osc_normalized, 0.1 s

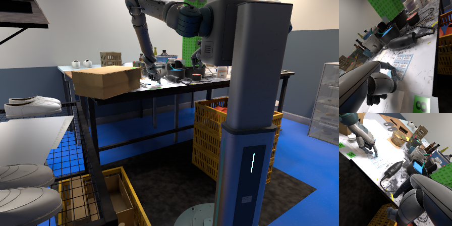R 532 -18 919, -15 -7 -99, 89 43 -17, 10, tips 15 27 122, 15 68 123, 7 37 87, -9 31 78, -18 32 70. L 579 248 804, 7 -2 -100, -92 39 -8, 0, tips 33 -78 94, 29 -110 116, 5 -29 74, -8 -26 69, -19 -28 65. Camera -800 504 1083, 92 -23 -32, -24 -97 1

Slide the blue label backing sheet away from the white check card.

[0.000, 0.000, 0.000, 0.000, 0.000, 0.000, 0.78, 0.000, 0.000, 0.000, 0.000, 0.000, 0.000, 0.000, 0.000, 0.000, 0.000, 0.000, 0.000, 0.000, 0.000, 0.000, 0.001, 0.001, -0.010, 0.000, 0.000, 0.000, 1.00, 0.000, 0.000, 0.000, 0.000, 0.000, 0.000, 0.000, 0.000, 0.000, 0.000, 0.000, 0.000, 0.000, 0.000, 0.000]
